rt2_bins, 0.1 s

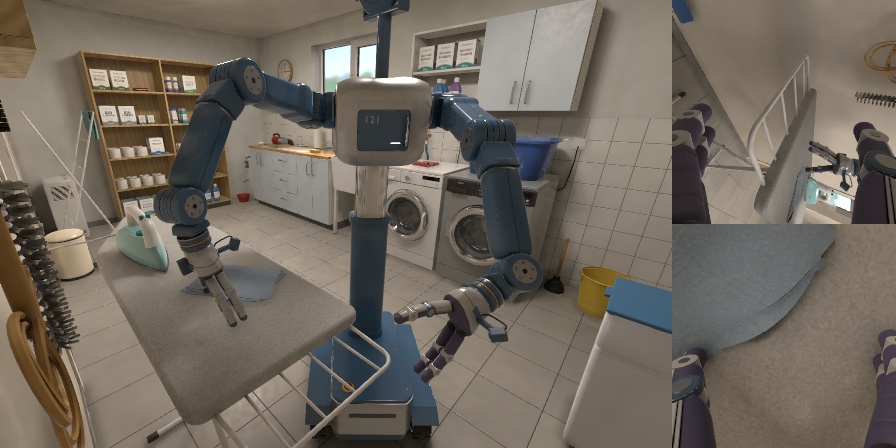R 570 -397 897, -10 15 -98, 73 68 3, 126, tips 0 -81 143, 12 89 139, -12 89 139. L 719 -2 913, 35 -85 -40, 15 -37 92, 126, tips 0 76 146, 12 -74 147, -12 -74 147. Camera 1152 -136 1296, -94 -1 -34, -1 100 0

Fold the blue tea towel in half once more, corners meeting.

0 128 126 128 128 128 128 0 128 128 128 128 128 128 128 128 128 128 128 128 128 128 128 0 128 128 128 128 128 128 128 128 128
